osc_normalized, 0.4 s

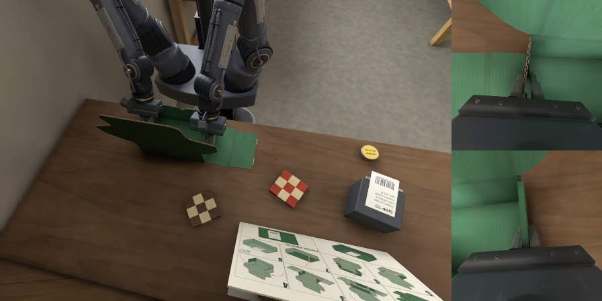R 412 -130 867, 47 -1 -89, -2 -100 0, 9. L 431 99 858, 39 -2 -92, -4 -100 1, 16. Base. Camera 776 260 1548, -44 -12 -89, -20 98 -4

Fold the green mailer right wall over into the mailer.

[0.000, 0.000, 0.000, 0.000, 0.000, 0.000, 1.00, -0.041, 0.002, 0.101, 0.000, 0.000, 0.000, 0.72, 0.000, 0.000, 0.000]
